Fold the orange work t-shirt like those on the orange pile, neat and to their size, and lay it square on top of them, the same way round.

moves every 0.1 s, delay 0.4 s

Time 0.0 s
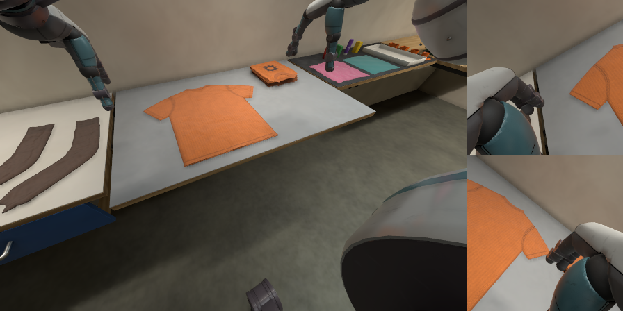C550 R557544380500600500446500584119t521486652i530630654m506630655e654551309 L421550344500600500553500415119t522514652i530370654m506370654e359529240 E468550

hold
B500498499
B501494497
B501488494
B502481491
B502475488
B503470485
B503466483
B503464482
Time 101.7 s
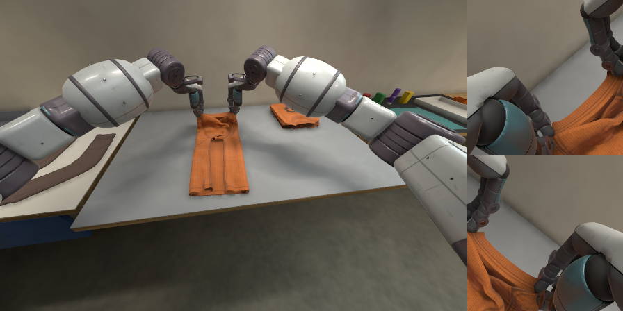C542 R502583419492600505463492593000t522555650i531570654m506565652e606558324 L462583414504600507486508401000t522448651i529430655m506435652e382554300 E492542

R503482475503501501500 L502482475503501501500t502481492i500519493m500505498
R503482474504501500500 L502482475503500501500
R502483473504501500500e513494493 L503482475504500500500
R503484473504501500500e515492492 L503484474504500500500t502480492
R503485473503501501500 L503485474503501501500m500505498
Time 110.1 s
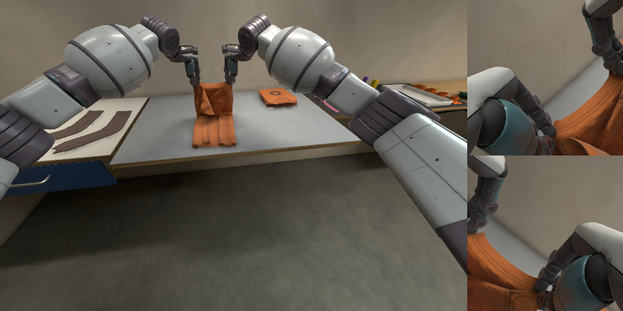C542 R498559445490596525467473591000t522555650i531569654m506566652e591547332 L457559442502596526485526405000t522447652i531430655m505436653e393543308 E492542

hold
hold
hold
hold
hold
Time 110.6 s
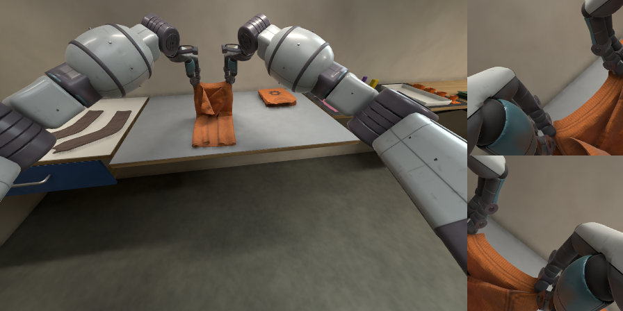C542 R497559446490596525467473590000t522555650i531569654m506566652e591547332 L457559442502596526485526405000t522447652i531430655m505436653e393543308 E492542

hold
R500500498 L500500498
R501500496501500500500 L501500496501500500500
R501500491 L501500491
R502500487502500501500 L502500487502500501500
R503501482503501501500 L503500482503500501500
R504502479503501501500 L503502479503500501500
R503504475504501500500 L503504476504500500500
R503506474504500500500 L503507474504500501500e479508485
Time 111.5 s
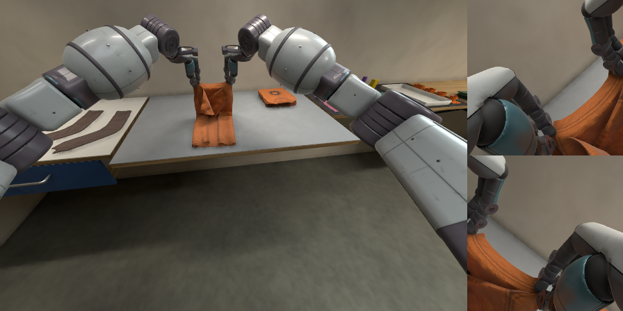C542 R498559443490596526467472590000t522555650i531569654m506566652e592548331 L457559440502596528485528405000t522447652i531430655m505436653e392543307 E492542

R503510473504500501500e523510489 L503510473504501501500e479508485
R503510474504500501500e521509489 L503510474504501501500
R503513475504501501500e519512489 L501513475504500501500
R501514476504501501500e516513490 L501515476504500501500
R500517477504501501500 L500517478503500501500
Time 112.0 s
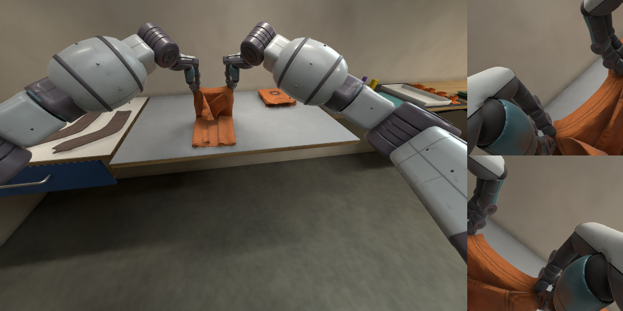C542 R499561431489594533468465588000t522555650i531569654m506566652e602553327 L459561428500594535485534407000t522447652i531430655m505436653e382548301 E492542

R500518479504500501500 L500518479504500501500
R500519480504500501500 L500519480504500501500
R500521481504501500500 L500521481504500501500
R499522481504501500500 L499521483504500501500
R498523483504500501500e508515490 L498523484504500501500
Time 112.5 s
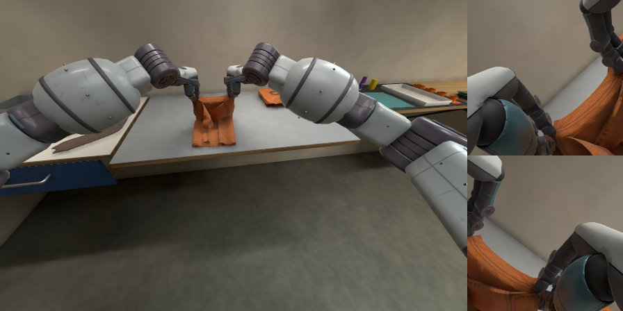C542 R500569418487590542470457585000t522555650i531569654m506566652e613561320 L459568415498590543484542411000t522447652i531430655m505436653e372555292 E492542

R498522486504500501500e507514491 L498523486504501501500
R499521488503501501500e505514492 L499521488503501500500
R499519491502501500500e503513494 L498518491503500500500
R498514494502500500500e502510495 L499514493
R498510496502500500500e501507497 L499510496501500501500
